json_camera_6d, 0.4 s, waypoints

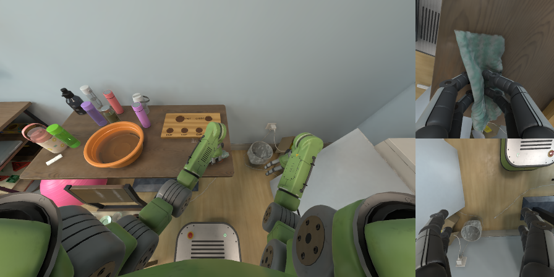R 392 172 744, 0 60 80, -100 0 1, 126, tips 18 -74 147, 18 74 147, -18 74 147, -18 -74 147. L 36 117 812, 0 59 81, -33 -76 55, 0, tips 19 2 146, 18 -12 146, -18 -8 147, -18 6 147. Base. Head 0 53. Camera 1486, 0 -60 -80
{"right": {"position": [0.392, 0.172, 0.744], "rotation": [-0.007, 0.802, -0.598, -1.000, -0.004, 0.007], "gripper": 0.126, "thumb": [0.018, -0.074, 0.147], "index": [0.018, 0.074, 0.147], "middle": [-0.018, 0.074, 0.147], "ring": [-0.018, -0.074, 0.147]}, "left": {"position": [0.036, 0.117, 0.812], "rotation": [-0.944, 0.268, -0.194, -0.331, -0.763, 0.555], "gripper": 0.000, "thumb": [0.019, 0.002, 0.146], "index": [0.018, -0.012, 0.146], "middle": [-0.018, -0.008, 0.147], "ring": [-0.018, 0.006, 0.147]}, "base": [0.000, 0.000, 0.000], "head": [0.000, 0.929]}

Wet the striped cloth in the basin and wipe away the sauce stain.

{"right": {"position": [0.391, 0.172, 0.744], "rotation": [0.000, 0.801, -0.598, -1.000, 0.000, 0.000], "gripper": 0.126, "thumb": [0.018, -0.074, 0.147], "index": [0.018, 0.074, 0.147], "middle": [-0.018, 0.074, 0.147], "ring": [-0.018, -0.074, 0.147]}, "left": {"position": [0.062, 0.143, 0.795], "rotation": [-0.952, 0.250, -0.178, -0.307, -0.762, 0.569], "gripper": 0.000, "thumb": [0.018, -0.023, 0.129], "index": [0.018, 0.024, 0.124], "middle": [-0.018, 0.030, 0.121], "ring": [-0.018, -0.030, 0.121]}, "base": [0.000, 0.000, 0.000], "head": [-0.001, 0.929]}
